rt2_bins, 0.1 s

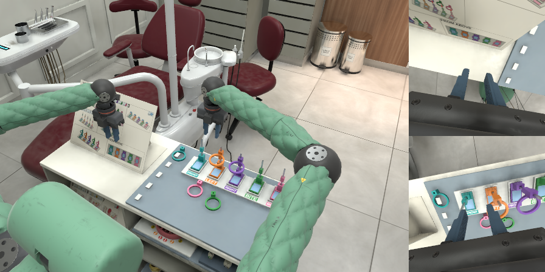R 858 143 197, 0 1 -100, 4 -100 -1, 38. L 644 470 200, 0 0 -100, 2 -100 0, 31. Base. Camera -75 -323 1055, 68 36 -64, 48 -88 1

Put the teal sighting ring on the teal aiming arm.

0 130 148 121 128 128 130 168 128 128 128 128 128 128 184 128 128 128
